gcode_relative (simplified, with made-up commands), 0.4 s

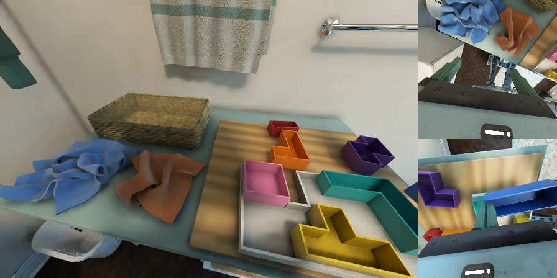R 404 -407 111, 0 -1 -100, -100 5 0, 2. L 414 264 287, 0 0 -100, 0 -100 0, 110. Base. Camera 257 0 327, 78 0 -63, 0 -100 0

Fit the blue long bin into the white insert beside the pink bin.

T1 G91 G1 X-2.6 Y64.6 Z2.0 A0.1 B-0.1 C16.1 S0.4
